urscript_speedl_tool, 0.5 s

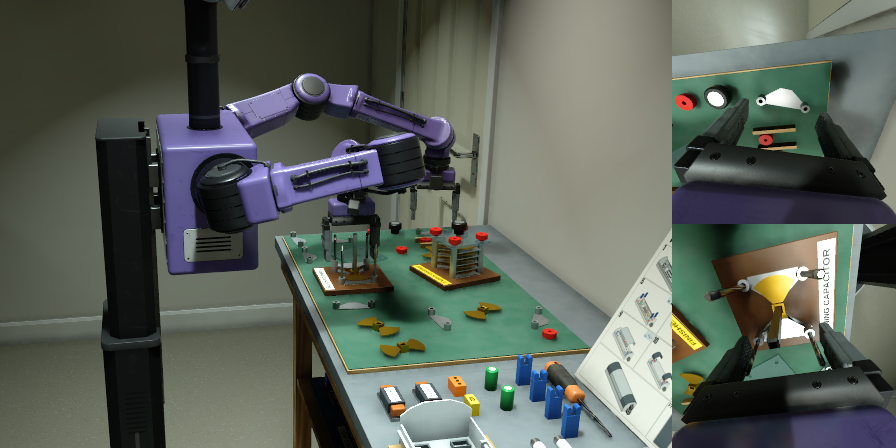R 42 607 1706, 0 100 0, -98 0 -21, 94. L 260 610 2018, 0 100 0, 100 0 -8, 94. Base. Camera 673, 0 30 95, 100 -2 0

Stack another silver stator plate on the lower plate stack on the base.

speedl(in_tool([0.060, -0.003, -0.133, -0.01, 0.00, 0.19]), a=5) # right
rq_move(0) # right
speedl(in_tool([0.000, 0.000, 0.049, 0.00, 0.00, 0.00]), a=5) # left
rq_move(0) # left
set_base([0.000, 0.000, 0.000])
